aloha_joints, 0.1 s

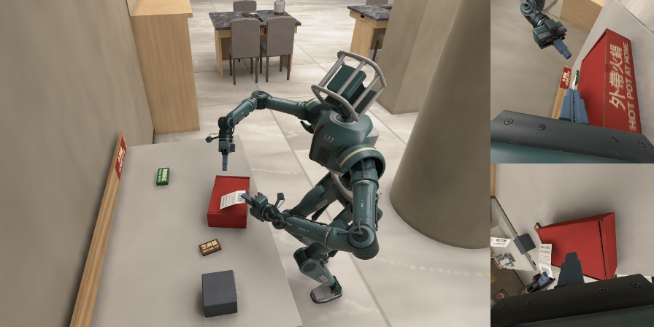R joints 93 40 -91 90 -70 58 61, 541 -73 937, 16 59 -79, -22 -76 -61, 0. L joints 70 66 -94 115 39 12 129, 485 116 919, 52 -85 -10, -15 2 -99, 0. Torso joints 304. Base. Camera 658 1036 1810, -15 -78 -61, -98 19 -1
[1.224, 1.157, -1.637, 2.011, 0.682, 0.216, 2.256, 0.00, 1.630, 0.694, -1.586, 1.566, -1.214, 1.009, 1.058, 0.00, 0.304, 0.000, 0.000, 0.000]

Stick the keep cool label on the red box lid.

[1.059, 1.056, -1.447, 2.049, 0.754, 0.085, 2.112, 0.00, 1.630, 0.694, -1.585, 1.566, -1.214, 1.009, 1.058, 0.00, 0.304, 0.000, 0.000, 0.000]
